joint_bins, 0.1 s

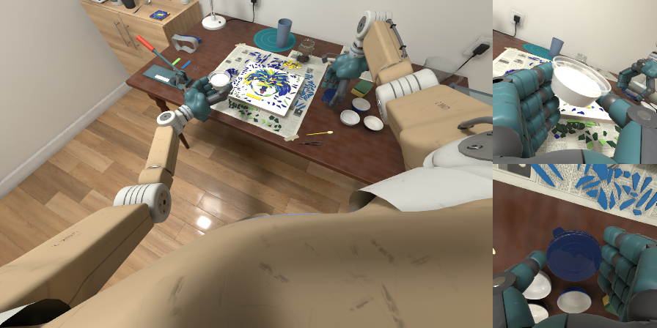R joints 42 48 45 39 -95 10, 572 -613 69, 1 -1 -100, 86 -51 1, 86, tips 0 -59 180, 43 53 183, 14 53 183, -14 53 183, -43 53 183. L joints 36 -4 50 97 -48 14, 700 -109 125, 50 -87 1, -79 -45 41, 55, tips 0 43 180, 43 -38 184, 14 -38 184, -14 -38 184, -43 -38 184. Torso joints 485. Camera 89 -25 612, 42 -14 -90, -31 -95 0

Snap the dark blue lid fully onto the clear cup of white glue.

129 125 138 126 121 141 116 128 128 128 128 128 128 128 128 128 128 128 128 128 128 128 128 128 128 128 128 128 65 128 128 128 128 128 128 128 128 128 128 128 128 128 128 128 128
